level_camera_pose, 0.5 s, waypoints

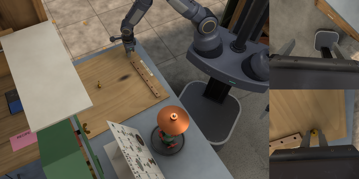R -38 1270 1034, 0 100 0, -29 0 96, 22. L 575 1004 456, 0 100 0, -85 0 53, 110. Base. Camera 1306, 0 85 52, 100 0 0
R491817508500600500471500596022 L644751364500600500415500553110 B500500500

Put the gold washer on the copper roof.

R495801497500600500458500591000
